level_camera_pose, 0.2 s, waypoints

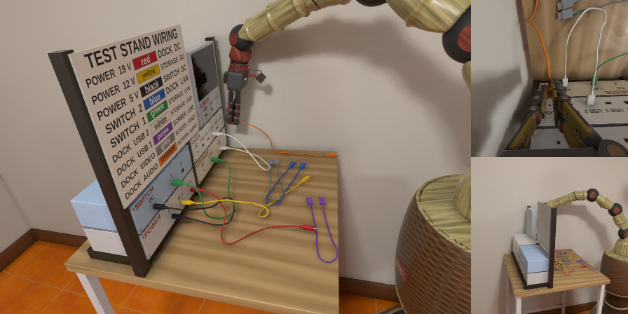R -47 396 1015, -20 98 6, -28 0 -96, 9. Base. Camera 549, -5 48 88, 99 10 0
R488599504480598506472500404009 B500500500

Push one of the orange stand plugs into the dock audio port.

R487599504481598505473499404000
